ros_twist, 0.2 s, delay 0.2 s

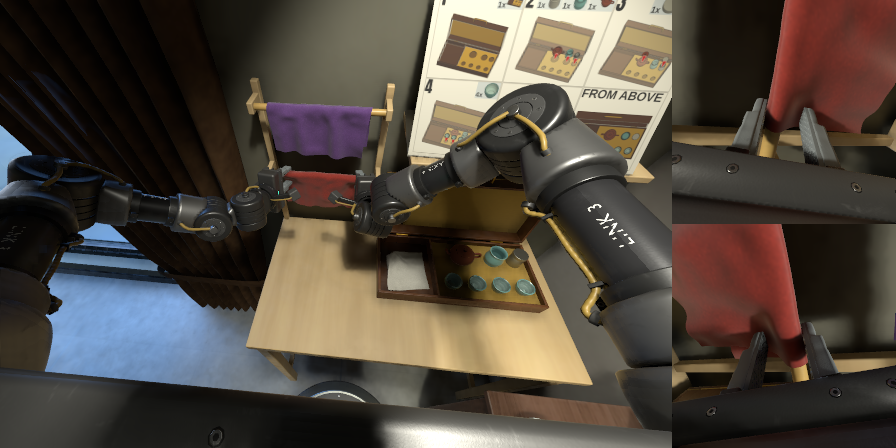R 686 -17 261, 95 16 -29, 29 0 96, 36. L 688 197 262, 94 -19 -29, -30 1 -96, 36. Base. Head 5 52. Camera 126 6 758, 62 5 -78, 8 -100 0

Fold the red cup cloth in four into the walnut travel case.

right_twist: {linear: {x: -0.004, y: 0.002, z: 0.002}, angular: {x: 0.00, y: 0.00, z: 0.00}}
right_gripper: {position: 0.036}
left_twist: {linear: {x: 0.000, y: 0.000, z: 0.000}, angular: {x: 0.00, y: 0.00, z: 0.00}}
left_gripper: {position: 0.036}
cmd_vel: {linear: {x: 0.000, y: 0.000}, angular: {z: 0.00}}
head: {pan: 0.00, tilt: 0.00}
